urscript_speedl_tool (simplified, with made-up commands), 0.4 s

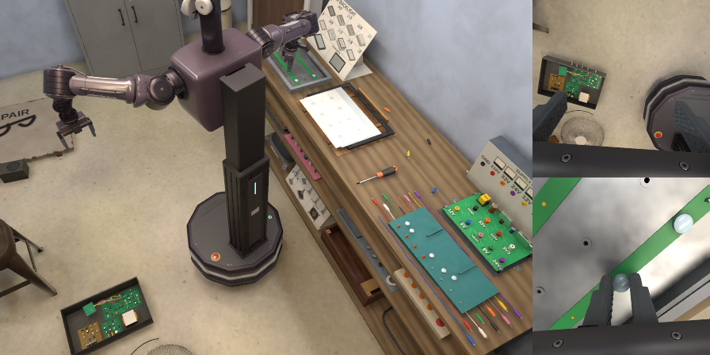R 157 1423 1878, 0 100 0, -25 0 -97, 17. L -759 1326 1236, 0 100 0, 75 0 66, 110. Base. Camera 2223, 2 78 62, 100 -2 0

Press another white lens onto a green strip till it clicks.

right: speedl(in_tool([0.000, -0.002, 0.036, 0.00, 0.00, 0.00]), a=5)
right: rq_move(235)
left: speedl(in_tool([0.000, 0.000, 0.000, 0.00, 0.00, 0.00]), a=5)
left: rq_move(0)
set_base([0.000, 0.000, 0.000])
